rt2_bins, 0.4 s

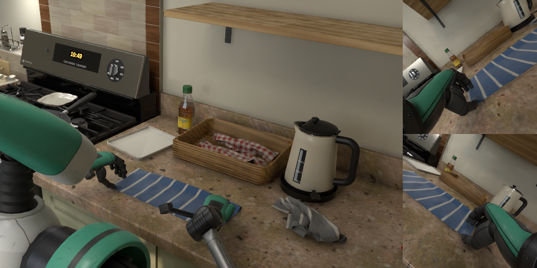R 523 -146 942, 41 23 -89, 88 18 45, 31, tips 15 24 125, 21 69 125, 4 70 125, -12 70 122, -28 72 109. L 529 197 945, 44 -11 -89, -89 10 -45, 30, tips 15 -25 124, 21 -70 125, 4 -70 125, -13 -70 122, -28 -72 109. Base. Camera -308 -611 1638, 78 47 -42, 54 -84 4

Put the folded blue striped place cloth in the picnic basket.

0 130 128 146 124 145 128 154 128 126 128 128 130 128 128 130 128 128 130 128 128 130 128 129 128 146 129 145 129 153 128 130 128 128 126 128 128 126 128 128 126 128 128 126 128 128 128 128
